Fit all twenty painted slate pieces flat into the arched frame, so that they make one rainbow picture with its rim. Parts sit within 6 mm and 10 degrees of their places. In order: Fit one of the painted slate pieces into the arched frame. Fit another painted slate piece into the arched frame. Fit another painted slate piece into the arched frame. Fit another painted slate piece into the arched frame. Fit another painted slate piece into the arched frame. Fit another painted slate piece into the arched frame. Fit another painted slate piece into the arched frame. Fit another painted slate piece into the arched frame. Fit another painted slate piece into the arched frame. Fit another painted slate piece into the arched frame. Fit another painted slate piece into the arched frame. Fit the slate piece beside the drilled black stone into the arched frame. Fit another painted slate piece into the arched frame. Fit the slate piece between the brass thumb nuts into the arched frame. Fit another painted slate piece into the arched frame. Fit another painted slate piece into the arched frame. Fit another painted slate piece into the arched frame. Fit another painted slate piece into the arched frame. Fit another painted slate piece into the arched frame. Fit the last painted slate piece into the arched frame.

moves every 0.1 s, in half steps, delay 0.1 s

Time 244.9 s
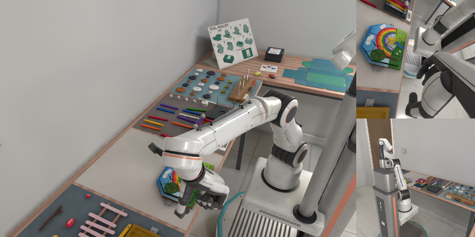C535 R509670374480597483572526564028t523532655i523601656m509562605r486557593l470556584e578613427

hold
hold
hold
hold
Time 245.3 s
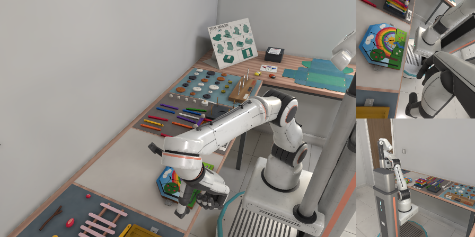C535 R509670374481597483572526564028t523532655i523601656m509562605r486557593l470556584e578613427

hold
hold
hold
hold
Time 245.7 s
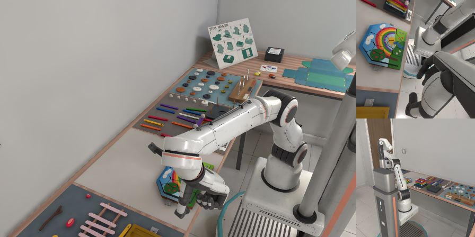C535 R509670374481597483572526564028t523532655i523601656m509562605r486557593l470556584e578613427

done
